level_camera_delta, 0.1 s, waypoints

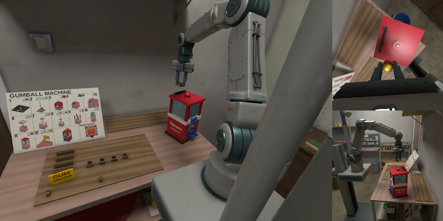R 104 263 866, 0 100 0, 92 0 -40, 28. Base. Camera 615, 4 45 89, 100 -9 0

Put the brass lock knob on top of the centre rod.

R529497510500492500472 B500500500
